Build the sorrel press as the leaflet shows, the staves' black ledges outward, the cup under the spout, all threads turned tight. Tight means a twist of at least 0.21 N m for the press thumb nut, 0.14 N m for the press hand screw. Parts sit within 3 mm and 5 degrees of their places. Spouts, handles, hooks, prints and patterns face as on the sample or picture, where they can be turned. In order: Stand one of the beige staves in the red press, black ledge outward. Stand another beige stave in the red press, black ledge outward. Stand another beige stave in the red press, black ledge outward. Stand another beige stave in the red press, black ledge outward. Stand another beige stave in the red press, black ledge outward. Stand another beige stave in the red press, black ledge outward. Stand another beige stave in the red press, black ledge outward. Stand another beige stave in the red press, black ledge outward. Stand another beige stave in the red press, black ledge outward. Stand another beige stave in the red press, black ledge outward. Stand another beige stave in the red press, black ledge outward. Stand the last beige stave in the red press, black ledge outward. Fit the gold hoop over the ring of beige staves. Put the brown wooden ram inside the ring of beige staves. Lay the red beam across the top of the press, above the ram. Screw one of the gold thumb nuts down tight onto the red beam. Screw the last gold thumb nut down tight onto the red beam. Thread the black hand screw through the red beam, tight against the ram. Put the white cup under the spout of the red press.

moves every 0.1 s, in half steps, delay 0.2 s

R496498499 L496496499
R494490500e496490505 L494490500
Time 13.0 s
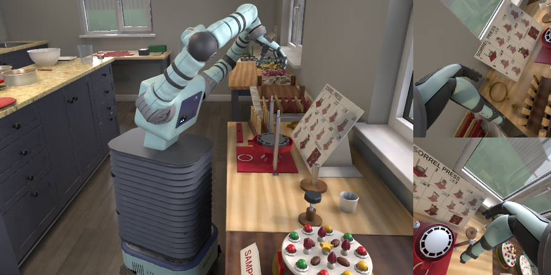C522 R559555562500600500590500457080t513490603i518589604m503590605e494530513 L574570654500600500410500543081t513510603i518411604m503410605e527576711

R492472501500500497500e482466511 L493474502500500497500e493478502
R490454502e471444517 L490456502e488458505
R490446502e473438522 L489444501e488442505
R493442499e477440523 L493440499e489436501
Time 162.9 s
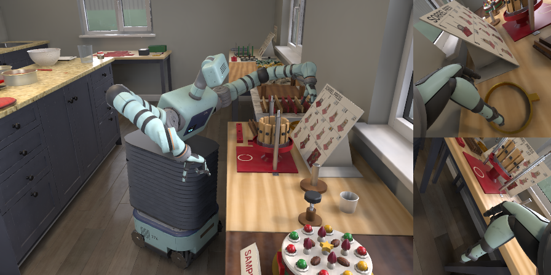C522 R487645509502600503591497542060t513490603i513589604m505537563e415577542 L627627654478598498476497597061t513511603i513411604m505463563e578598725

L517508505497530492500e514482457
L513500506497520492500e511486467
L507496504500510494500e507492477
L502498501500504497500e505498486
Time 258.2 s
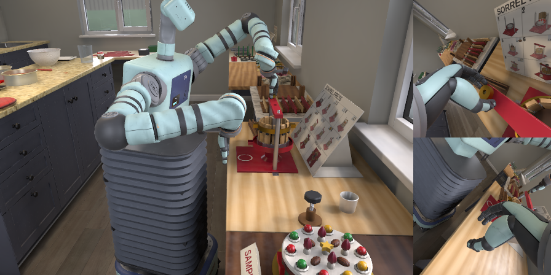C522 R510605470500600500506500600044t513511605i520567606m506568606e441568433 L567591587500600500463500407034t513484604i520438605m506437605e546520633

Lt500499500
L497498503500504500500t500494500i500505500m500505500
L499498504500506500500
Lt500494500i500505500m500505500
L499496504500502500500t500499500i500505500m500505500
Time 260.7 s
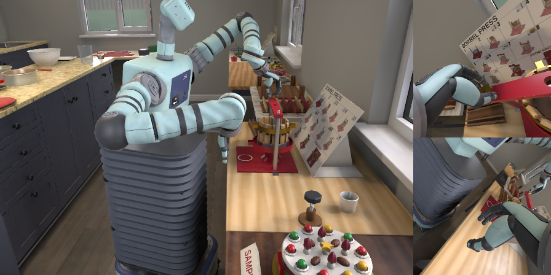C522 R510605470500600500506500600044t513511605i520567606m506568606e441568433 L567591587500600500409500458016t523475604i520446605m503448604e541520647

Lt483470485m502512494
L497498503500500500500
hold
hold
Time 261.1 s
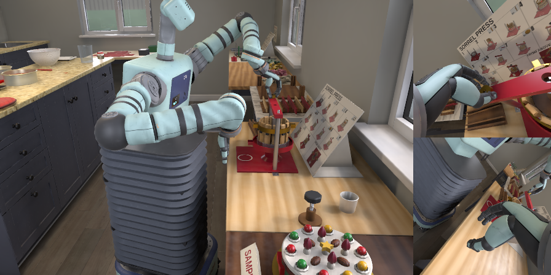C522 R510605470500600500506500600044t513511605i520567606m506568606e441568433 L567591587500600500408500462016t523474604i521446605m503447604e540520648

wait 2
Lt486472486i497513495
L500496503t493486496i499506499m501506498
L500494503t500501500i500501500m500500501
Li500499500m500499500
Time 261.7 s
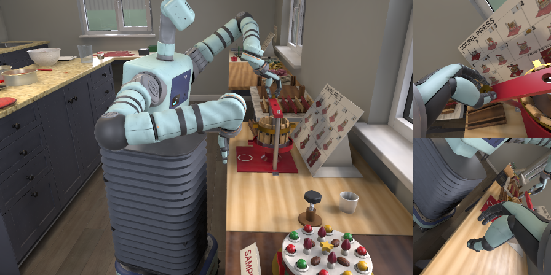C522 R510605470500600500506500600044t513511605i520567606m506568606e441568433 L567591587500600501408500460016t523474604i521446605m504446604e541520647

L499490502t499501500i500499500m500498500
L499480502t498501500i500498500m500497500
L497470503t498502500i500497500m500497500
L497456503t494510500i499491500m501491500
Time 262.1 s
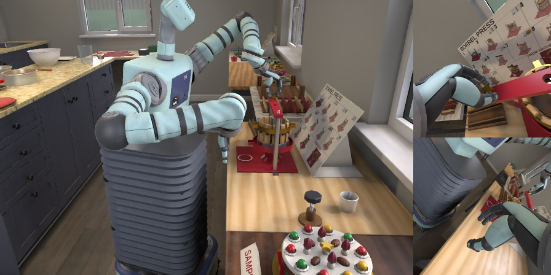C522 R510605470499600500506500600044t513511605i520567606m506568606e441568433 L567590587500600501408500461021t524478604i522444605m503444605e540520648

L497448503t493512500i499490500m501489500
L499454502t493509500i499492500m501492500
L499468502t494504500i499496500m501496500
L499484502
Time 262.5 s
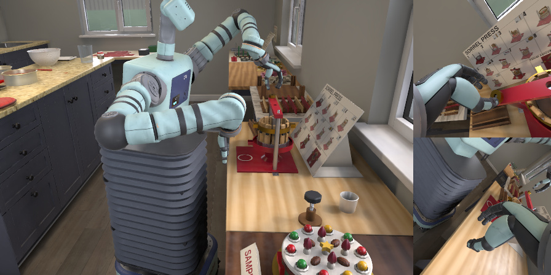C522 R510605470500600500506500600044t513511605i520567606m506568606e441568433 L567581587500600500408500462039t518487604i521435605m504434605e537517650

hold
hold
hold
B497506497
B493515491
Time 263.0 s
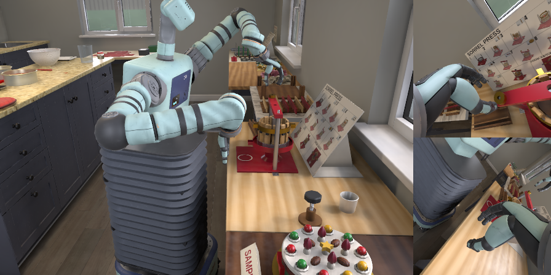C522 R510605470499600500506500600044t513511605i520567606m506568606e441568433 L567578587500600500408500462044t513489604i520433605m505432605e536516650

B488526485
B484536480
B480545475
B477552471
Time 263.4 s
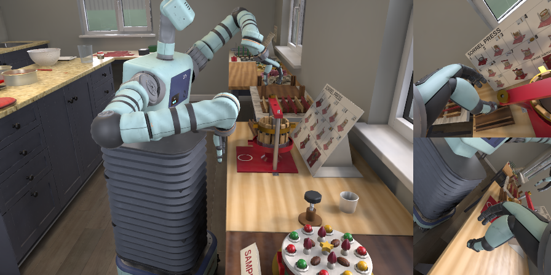C522 R506606476499600501510500600044t513511605i520567606m506568606e437568440 L567578591500600501406500465044t513489604i520433605m505432605e537516655

B475556468
B474558467
B474559467
B475557468
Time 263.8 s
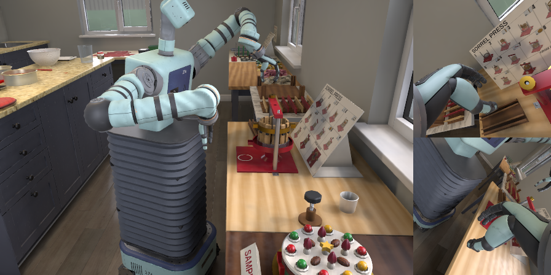C522 R495605497500600500518500598044t513511605i520567606m506568606e424568465 L566578606500600500404500473044t513489604i520433605m505432605e542516671

B477553470
B479546473
B483539478
B487529484
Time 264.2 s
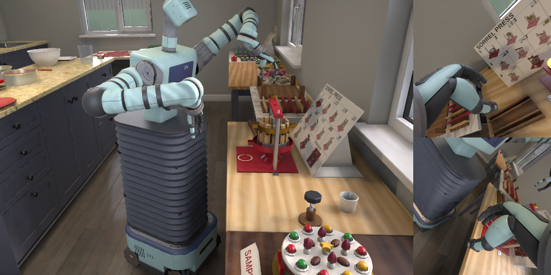C522 R486605519500600500528500596044t513511605i520567606m506568606e412568494 L567578622500600500402500483044t513489604i520433605m505432605e549516687

B491519489
hold
hold
hold
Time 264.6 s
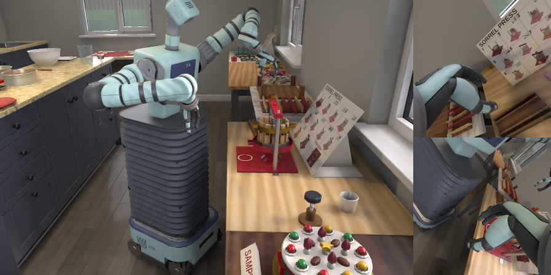C522 R483605530499600500532500595044t513511605i520567606m506568606e407568511 L569578629500600500401500487044t513489604i520433605m505432605e554516696

hold
hold
hold
hold
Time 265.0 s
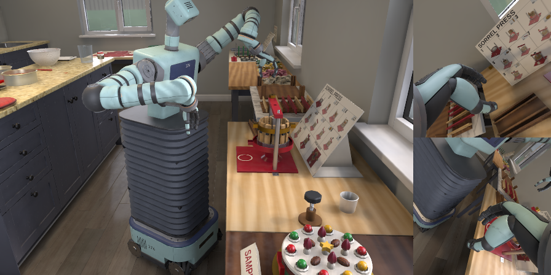C522 R483606528500600500532500595044t513511605i520567606m506568606e406568511 L568578627500600501401500487044t513489604i520433605m505432605e554516696

hold
hold
hold
hold
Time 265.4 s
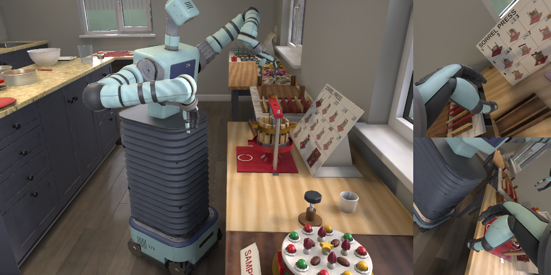C522 R483605529500600500532500595044t513511605i520567606m506568606e406568511 L568578628500600500401500487044t513489604i520433605m505432605e554516697

R499506504e504504498 L500506503e505512497
R500522503e504510495 L502524501e514532496
R500538500502500501500e505520494 L502540501502500501500e520552496
R501548498e504528493 L503550500e522562496
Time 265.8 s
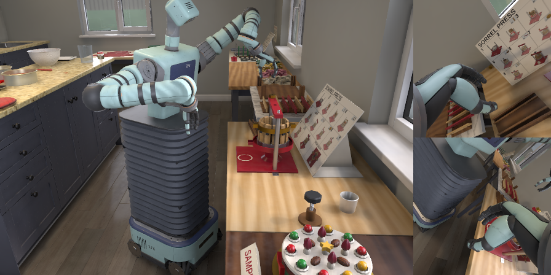C522 R483607529500600500532500595044t513511605i520567606m506568606e406568511 L568579627500600500401500487044t513489604i520433605m505432605e555516696

R502552501e504532493 L503554500e522564496
R499548502e502528494 L499548502e522562496
R497540503e503524497 L496540505e518556497
R497534503e504520495 L496534505e517554499
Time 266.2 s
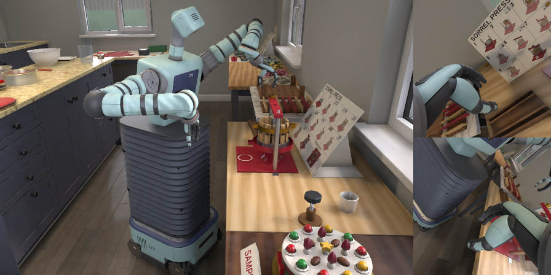C522 R483619529499600501532499595044t513511605i520567606m506568606e407574510 L569592627499600501401500487044t513489604i520433605m505432605e559529695

R496536505e504516498 L497536503e518556497
R497534503e504508501 L499534502e518558497
R497528503e506486508 L497528503e517558499
R497514503498500499500e514444520 L496514505498500499500e513548501
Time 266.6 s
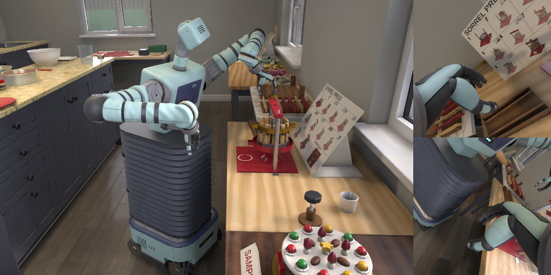C522 R483628529499600501532500595044t513511605i520567606m506568606e407577510 L569601627500600501401500487044t513489604i520433605m505432605e563542695

R496498505e513444522 L495500506e507524501
Re505480507
Re497506497 L497496503
R489500501e495512496
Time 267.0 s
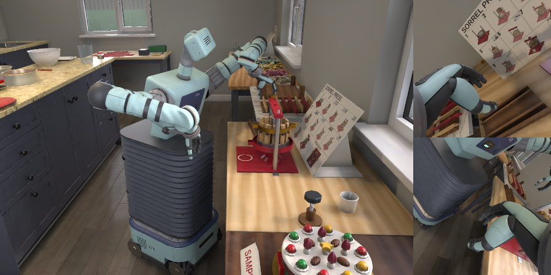C522 R484631529499600500532500595044t513511605i520567606m506568606e409568514 L568603627500600500401500487044t513489604i520433605m505432605e565551696

hold
R496494502 L504500501t499503500i500497500m500497500
R493480502500496500500 L519494506
R489466501500488500500 L537490509
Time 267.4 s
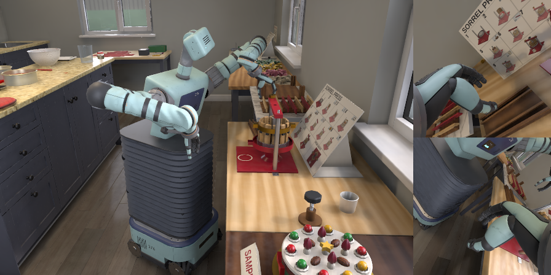C522 R483631529499600500532500595044t513511605i520567606m506568606e409567514 L568603627500600500401500487044t513489604i520433605m505432605e565551696

R484456500500476500500 L566498516496502499500
R479452497500464500500e505508494 L592512517493504499500
R473452495500456500500e513478506 L610522520490506499500
R467452495500450500500e517462515 L619528522489508498500
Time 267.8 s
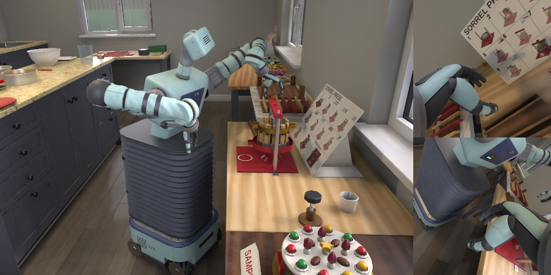C522 R481623528500600500519500598044t513511605i520567606m506568606e409566514 L579603629500600499401500488049t512492604i520430605m505430605e565553700

R461452493500448500500 L619532525487508497500
R460456491500448500500 L618534523487508497500
R457458489500448500500 L616538522487508497500
R455462487500450503500 L615542521486508498500
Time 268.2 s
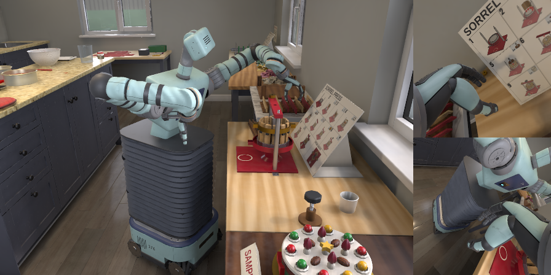C522 R475613526501600500482500598044t513511605i520567606m506568606e411561516 L605610633500600491400499494050t512492604i520430605m505429605e565562709

R457466489500454503500 L615546521486508498500
R457472489499458502500 L615550521486508498500
R457480489499464502500 L610554520486508498500
R458486490500472500500 L606558519487508497500
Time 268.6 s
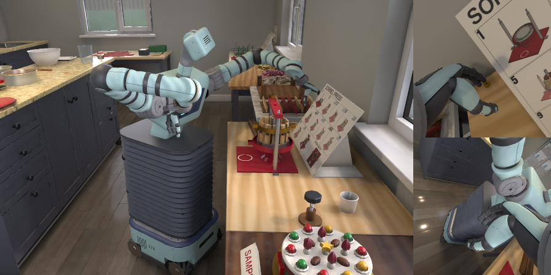C522 R467606523501600501449500586044t513511605i520567606m506568606e411555520 L630619637498598481400498500050t512492604i520430605m505429605e567568710

R468498494500484500500 L597564516489508498500
R480508496499492502500 L582568513490506496500
R489508498 L554568508e526544459
R493502499 L530562505497500497500e518536468
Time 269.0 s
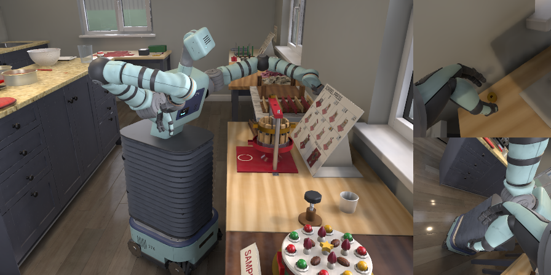C522 R460604521501600501435500576044t513511605i520567606m506568606e409550525 L653633641497596473400498506050t512492604i520430605m505429605e573576703

L511544502e511526478
L500528500
L497512500
hold
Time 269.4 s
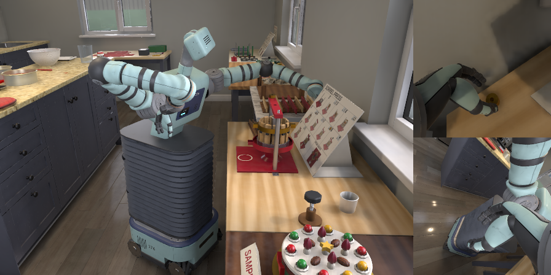C522 R459605521500600500434500575044t513511605i520567606m506568606e409550526 L659645642497596471400500507050t512492604i520430605m505429605e577583697

hold
L497498500
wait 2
R496498502 L496496499
hold
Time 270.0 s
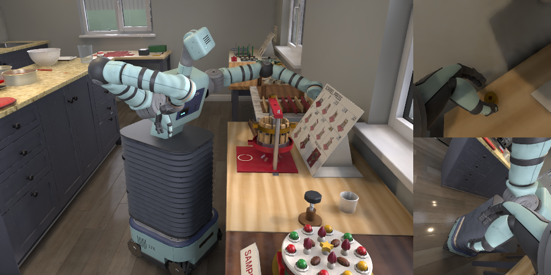C522 R459605521500600500434500575044t513511605i520567606m506568606e409550526 L659647642498596471400500507050t512492604i520430605m505429605e577584697

R494498500
L497496500
hold
L497498500t500496500i500503500m500503500
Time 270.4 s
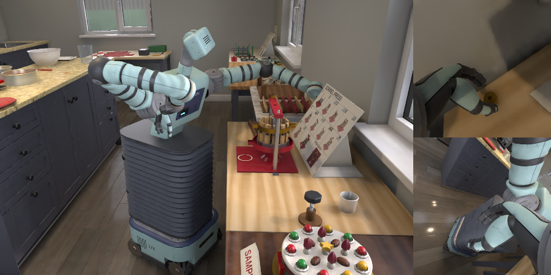C522 R459605521500600500434500575044t513511605i520567606m506568606e409549526 L659647642498596471400500507050t512492604i520430605m505429605e577584697

L494508500t500494500i500505500m500505500
L493518502
L495520503t500495500i500505500m500505500
L496516502t500496500i500505500m500505500
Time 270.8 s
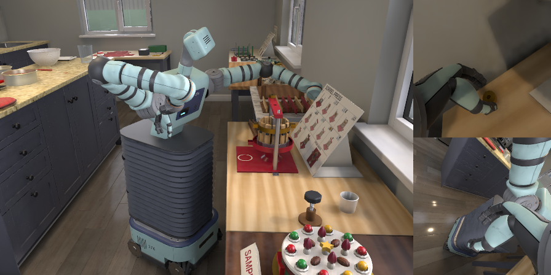C522 R459605521500600500434500575044t513511605i520567606m506568606e408549526 L658648642498596471400500507043t513488604i520433606m505433605e577584697

Lt500496500i500506500m500505500
Lt500496500i500506500m500505500
Lt500496500i500506500m500505500
Lt500496500i500506500m500505500
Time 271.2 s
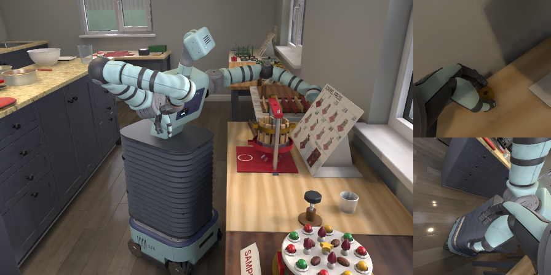C522 R459605521500600500434500575044t513511605i520567606m506568606e408549526 L658651642498596471400500507032t513483604i520439606m505439605e577586697

Lt500496500i500506500m500505500
Lt500501500i500502500m500505500
L497498500t500497499i499502499m500501499
Lt501491498i499504499m500502499
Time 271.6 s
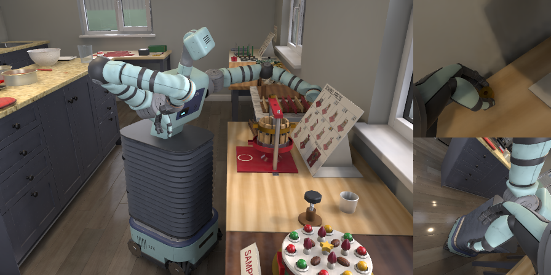C522 R459605521500600500434500575044t513511605i520567606m506568606e408549526 L658651642498596471400500507024t513481605i520445606m505444606e577586697

Lt501485497i499506498m500503498
Lt501489498i499505499
hold
L497492500t501490498i499506499m500504499
L497478500i499507498
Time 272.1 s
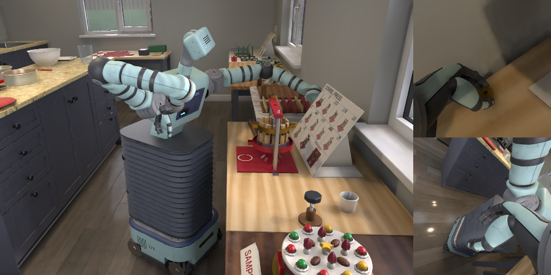C522 R459605521500600500434500575044t513511605i520567606m506568606e408549526 L658652642498596471400500507022t513480604i520445606m505444605e577586697

L497458500
L496432502t501489498
L489414501500498500500t501488497m500505498
L464404498500494500500t501487497
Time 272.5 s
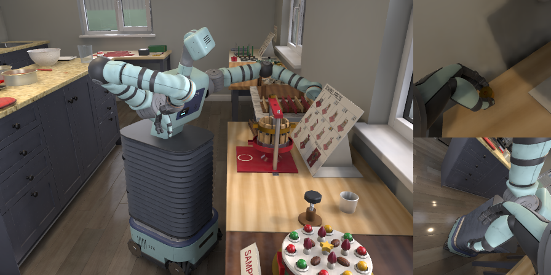C522 R459605521500600500434500575044t513511605i520567606m506568606e408549526 L658646642498596471400500507022t513480604i520446606m505444605e577584698

R496498502 L440404495500486500500t501486496i499507498m500506498
L422410492500480500500
L410420487499476502500i499508498
L404428479499474502500
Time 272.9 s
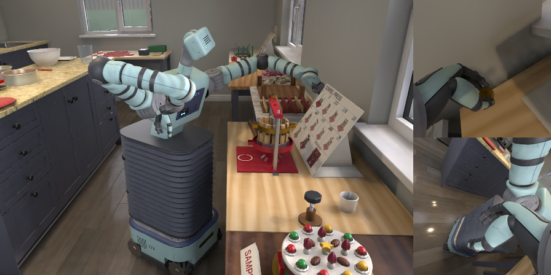C522 R459605521500600500434500575044t513511605i520567606m506568606e408549526 L649626641501596471400500499022t512479604i520446606m505444605e572575704

L402434472502474501500
L403438462502476501500
L402442454500476503500
L406446444500474503500e509460450
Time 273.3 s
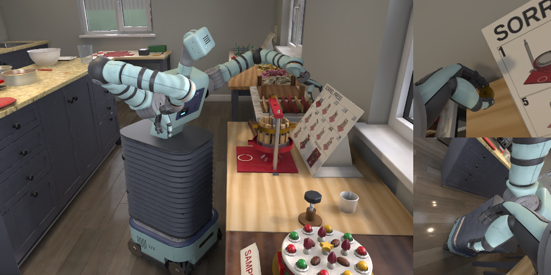C522 R459605521500600500434500575044t513511605i520567606m506568606e409549526 L629611636506596471402501480022t512479604i520446606m505444605e567568710

L409452436500474500500
L416458432500476500500
L426468433502480501500
L441478440502488501500
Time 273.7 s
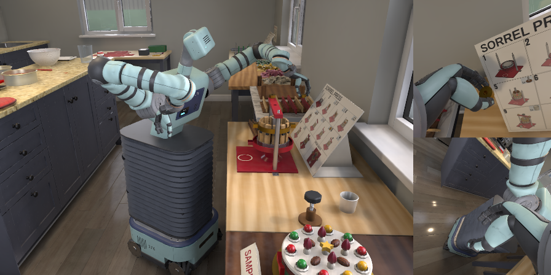C522 R459605521500600500434500575044t513511605i520567606m506568606e409549526 L609600623512595473408501462022t512479604i520446606m505444605e568560702

L456486450499494502500
L471498469499496502500
L483504483
hold
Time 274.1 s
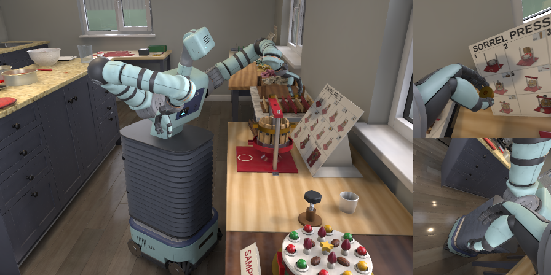C522 R459606521500600500434500575044t513511605i520567606m506568606e409549526 L598597611514596474411500454022t512479604i520446606m505444605e569553688

L497498500
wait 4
L500498503
L502498504
hold
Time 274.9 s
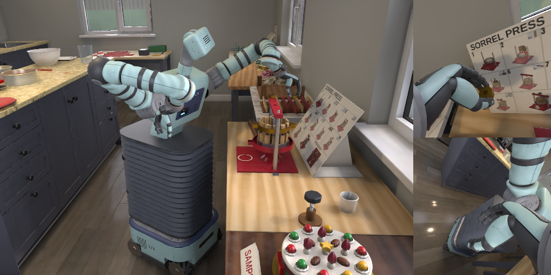C522 R459605521500600500434500575044t513511605i520567606m506568606e408549526 L597598609513596474411500454022t512479604i520446606m505444605e570553685

hold
hold
B501497501
B503490504
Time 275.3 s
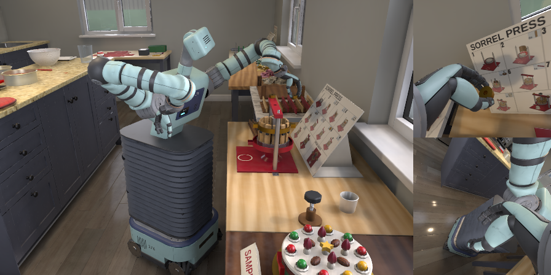C522 R459605521500600500434500575044t513511605i520567606m506568606e408549526 L597598610513596474411500454022t512479604i520446606m505444605e570553685

B506481508
Lt503487497i499508497 B509471512
B512462516
B515454519
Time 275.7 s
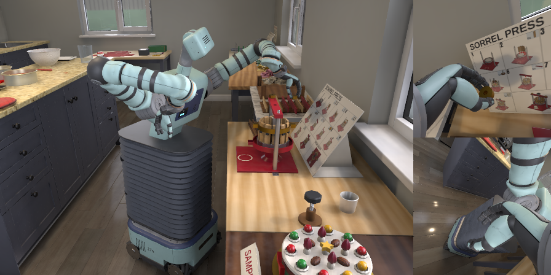C522 R460605516500600500433500574044t513511605i520567606m506568606e409549521 L596598607514596474412499452022t512479604i520446606m505444605e568553682

B517448521
B519443524
L497496500 B520439525
B521437526
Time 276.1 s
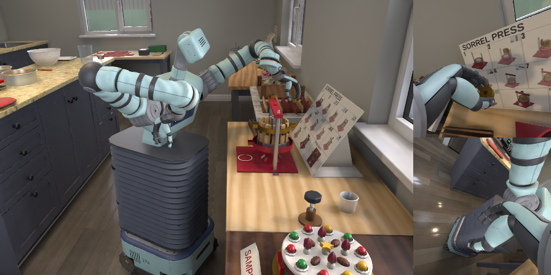C522 R461605495500600500428500570044t513511605i520567606m506568606e410549499 L592598594515596475415500447022t514479604i521446605m505445605e560553669

B521436526
B521437526
Lt500486497m500505498 B520440525
B519444523
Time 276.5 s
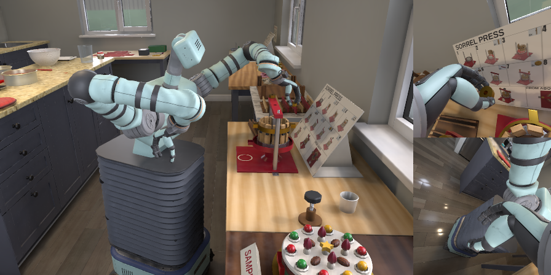C522 R466606468500600500423500564044t513511605i520567606m506568606e414549469 L588598578517596476420500440022t514479604i521446605m505445605e550553650

B517449521
B514456518
B511464515
B509473511
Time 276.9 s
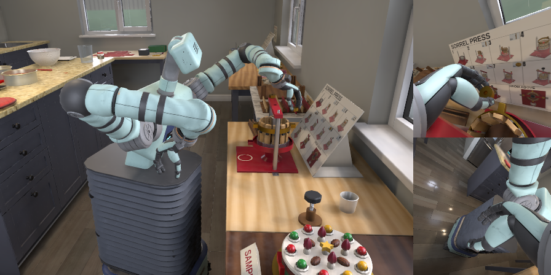C522 R471606445500600500419500558044t513511605i520567606m506568606e420549442 L586598563519596478424500435022t513479605i521446605m505445605e543553633

B506482507
B503492504
hold
hold
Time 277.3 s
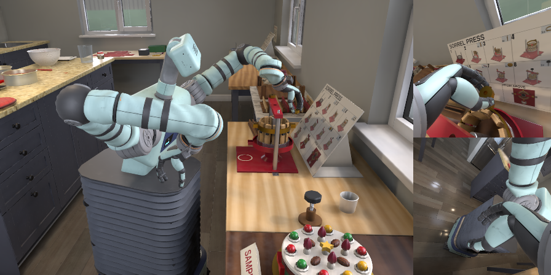C522 R474606435500600500417500556044t513511605i520567606m506568606e424549429 L585598556520596478426500433022t513479605i521446605m505445605e540553624

hold
hold
hold
hold
